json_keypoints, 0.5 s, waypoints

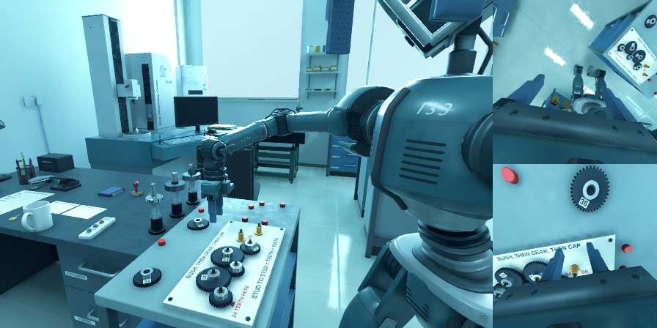R 445 -346 76, 0 1 -100, -40 -92 -1, 43. L 341 240 492, 0 0 -100, 0 -100 0, 110. Base. Camera 462 427 445, -14 -96 -26, -99 14 0
{"right": {"points": [445.1, -346.4, 195.6, 457.3, -316.6, 75.7, 432.1, -374.6, 75.4]}, "left": {"points": [341.1, 239.6, 611.6, 341.3, 174.5, 491.6, 341.1, 304.5, 491.6]}, "base": [0.0, 0.0, 0.000]}

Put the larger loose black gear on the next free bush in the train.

{"right": {"points": [505.5, -425.0, 171.8, 519.1, -395.7, 51.9, 491.8, -452.8, 51.6]}, "left": {"points": [341.2, 239.8, 611.5, 341.4, 174.8, 491.5, 341.2, 304.8, 491.4]}, "base": [-0.2, -0.1, 0.000]}
